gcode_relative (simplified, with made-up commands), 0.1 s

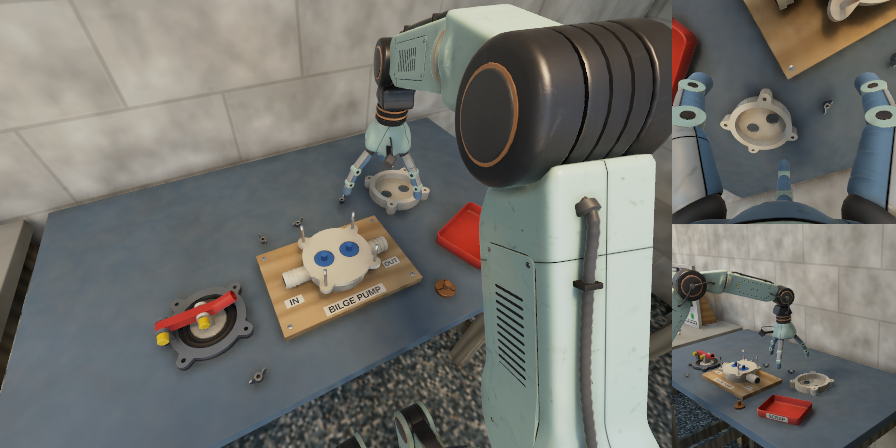R 506 -139 114, 1 0 -100, 86 52 1, 142, tips 0 -88 143, 76 44 143, -76 44 143. Base. Camera 54 177 546, 62 -28 -73, -41 -91 0

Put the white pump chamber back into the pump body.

G91 G1 X11.4 Y-19.1 Z-9.2
